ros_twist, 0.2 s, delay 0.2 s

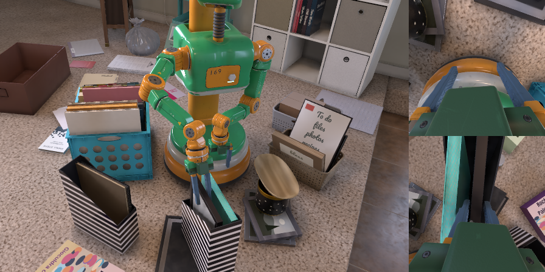R 517 -188 333, 39 4 -92, 9 -100 -1, 28. L 226 -31 183, 0 0 -100, 0 -100 0, 80. Camera 1236 -441 1159, -76 26 -60, 29 95 4

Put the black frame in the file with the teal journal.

right_twist: {linear: {x: -0.044, y: -0.003, z: 0.104}, angular: {x: 0.00, y: 0.00, z: 0.00}}
right_gripper: {position: 0.028}
left_twist: {linear: {x: 0.000, y: 0.000, z: 0.000}, angular: {x: 0.00, y: 0.00, z: 0.00}}
left_gripper: {position: 0.080}
